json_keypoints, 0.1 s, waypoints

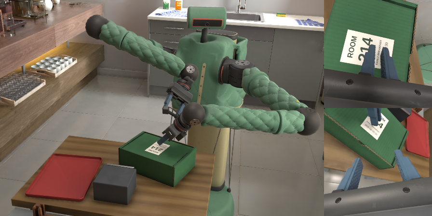R 639 125 188, 77 -1 -64, 51 -59 63, 60. L 780 163 119, 0 -65 -76, -100 0 -1, 12. Base. Camera 1975 843 884, -79 -45 -41, -51 86 3
{"right": {"points": [546.4, 126.2, 265.3, 617.9, 148.6, 163.3, 659.2, 101.5, 213.5]}, "left": {"points": [779.0, 241.0, 210.5, 763.7, 163.4, 118.9, 795.4, 163.3, 119.2]}, "base": [0.0, 0.0, 0.000]}

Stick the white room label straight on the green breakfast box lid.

{"right": {"points": [545.3, 126.2, 265.6, 616.9, 148.6, 163.7, 658.2, 101.5, 214.0]}, "left": {"points": [778.3, 266.1, 239.2, 743.8, 189.2, 147.1, 812.5, 188.5, 147.6]}, "base": [0.0, -0.1, 0.000]}
